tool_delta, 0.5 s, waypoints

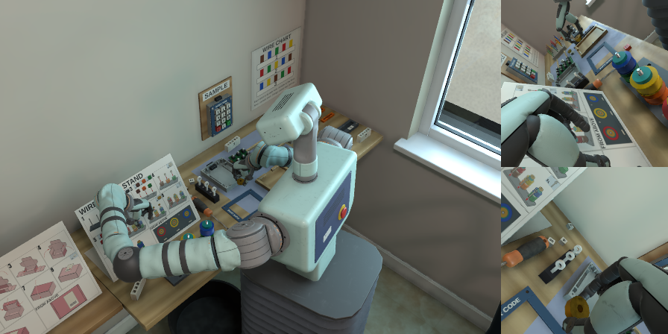R -34 1304 1370, 0 100 1, -76 -1 65, 13, tips 13 22 104, 12 57 105, 6 38 53. L -346 1265 1139, 0 100 0, -60 0 -80, 22, tips 13 -15 105, 13 -63 105, 5 -37 62. Base. Camera 1441, 0 67 74, 100 0 0

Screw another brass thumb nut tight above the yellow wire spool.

R693486489500501436487t500510497i501489497m500500500 L500501500t500500500i500500500m500500500
